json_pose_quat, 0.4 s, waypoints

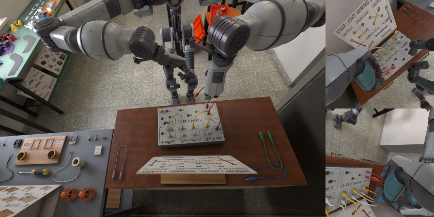R 609 -7 252, 66 32 -68, -65 69 -31, 22, tips 24 28 134, 25 86 135, 9 55 93. L 638 102 258, -49 9 -87, -86 15 49, 0, tips 24 -48 134, 29 -65 136, 9 -56 79. Base. Camera 1030 -27 799, -49 -12 -86, 3 99 -16
{"right": {"position": [0.609, -0.007, 0.252], "rotation": [0.403, -0.394, 0.826, 0.003], "gripper": 0.022, "thumb": [0.024, 0.028, 0.134], "index": [0.025, 0.086, 0.135], "middle": [0.009, 0.055, 0.093]}, "left": {"position": [0.638, 0.102, 0.258], "rotation": [0.163, 0.620, -0.742, -0.196], "gripper": 0.000, "thumb": [0.024, -0.048, 0.134], "index": [0.029, -0.065, 0.136], "middle": [0.009, -0.056, 0.079]}, "base": [0.000, 0.000, 0.000]}

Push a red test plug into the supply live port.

{"right": {"position": [0.621, 0.049, 0.199], "rotation": [0.405, -0.275, 0.872, -0.023], "gripper": 0.013, "thumb": [0.024, 0.034, 0.133], "index": [0.026, 0.077, 0.135]}, "left": {"position": [0.639, 0.102, 0.258], "thumb": [0.025, -0.058, 0.129], "index": [0.030, -0.057, 0.131]}}
